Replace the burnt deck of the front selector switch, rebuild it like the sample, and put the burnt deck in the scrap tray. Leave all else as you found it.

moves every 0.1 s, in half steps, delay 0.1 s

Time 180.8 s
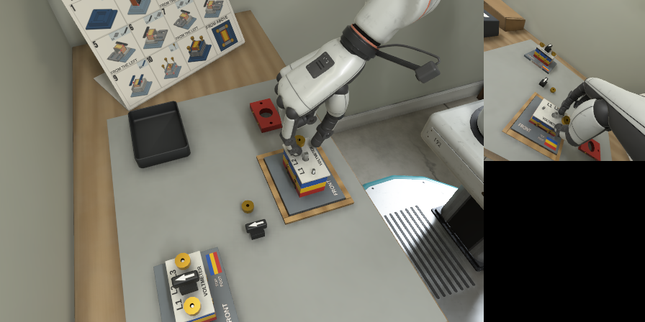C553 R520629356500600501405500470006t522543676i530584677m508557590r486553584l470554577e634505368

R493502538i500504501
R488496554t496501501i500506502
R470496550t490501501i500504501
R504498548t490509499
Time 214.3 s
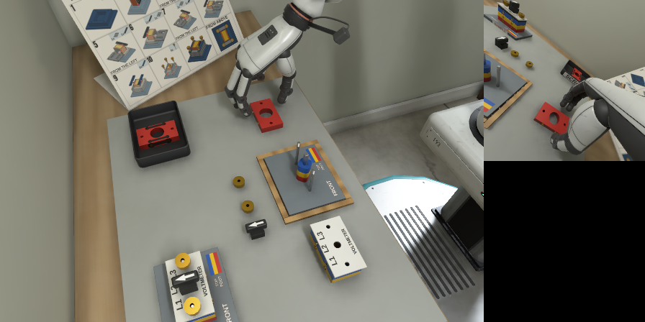C553 R505646404500600500405500470070t521521676i534612678m509612678r486557593l470556585e603512384

R502518499
R502506499
R502502499
hold
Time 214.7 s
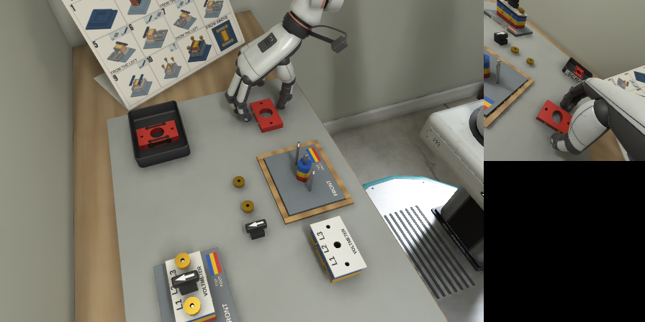C553 R505649403500600500404500471070t521521676i534612678m509612678r486557593l470556585e601512384

hold
Rt500505500i500495500m500495500
hold
Rt500505500i500495500m500495500
Rt500504500i500495500m500495500
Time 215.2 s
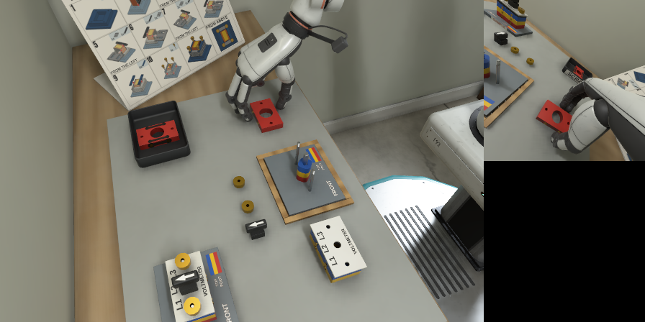C553 R505649403500600500404500471062t521525677i534608678m509608678r486557593l470556585e601512384

Rt500504500i500495500m500495500
Rt500503500i500496500m500495500
Rt500504500i500496500m500495500
Rt500504500i500495500m500495500
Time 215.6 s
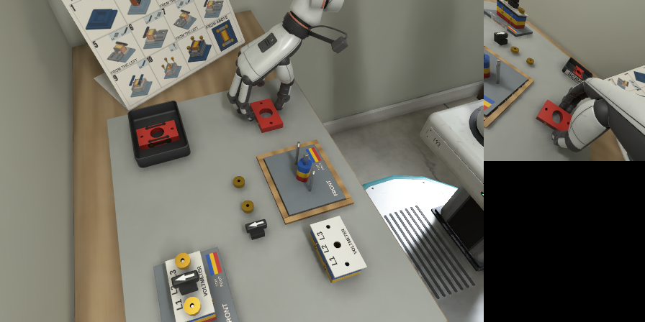C553 R505649403500600500404500471052t522529677i534602678m509602678r486557593l470556585e601512384

Ri500499500m500498500
Rt501513498i499495499m500494498r500501497l501500497
Rt501522495i499491498m500490496r500500496
Rt502525494i499489497m500489496r500500496l501501496
R502492499t502525494i499486497m500487496r499500496l501501496
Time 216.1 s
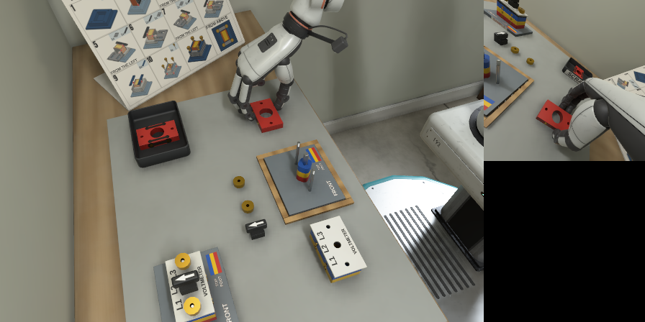C553 R505649403500600500404500471049t522531676i534601678m509601678r486557590l470556582e601512384

R502480499r499500496
R502458499r500501496l500501497
R502432499r500501496l500501497
R504414492
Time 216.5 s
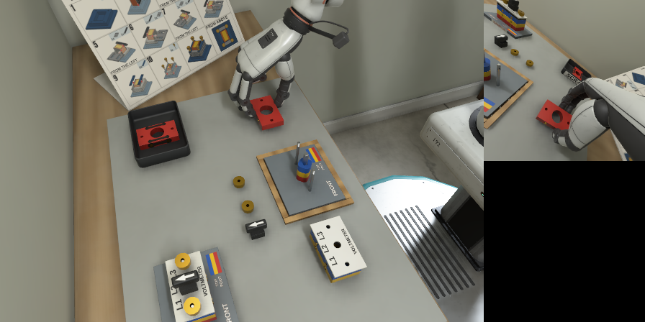C553 R506645403500600500404500471048t522531676i534601678m509601678r486557586l470557578e604511383

R509408478r500501496l500501497
R515416456
R524438432r500501497l500501497
R533466412499498498500r499502498
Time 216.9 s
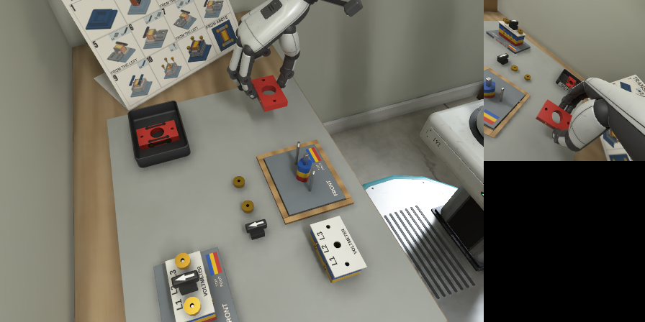C553 R508624397500600501404500471048t522531676i534601678m509601678r486559581l469559574e620506374

R537486404
R535496403
R535498401
R536500402
